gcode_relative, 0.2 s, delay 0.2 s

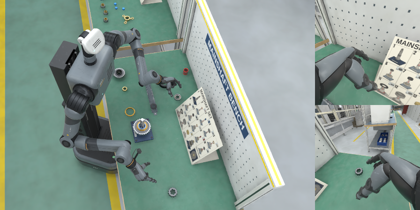R 523 -365 191, 53 41 -74, 54 -84 -8, 66, tips 17 -9 123, 29 102 125, 6 44 75, -13 40 67. L 508 223 194, 61 -27 -74, -31 -95 9, 52, tips 16 0 123, 28 -93 125, 6 -43 75, -13 -40 66. Base. Camera 612 -867 1922, -9 48 -87, 95 30 6

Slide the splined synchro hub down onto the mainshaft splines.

T1 G91 G1 X31.5 Y-14.0 Z-28.2 A-0.5 B0.2 C6.4 S49.1
T1 M100 (thumb) 0.1 4.0 0.6
T1 M100 (index) 0.3 -5.1 0.9
T2 G91 G1 X0.0 Y0.0 Z0.0 A0.0 B0.0 C0.0 S52.3
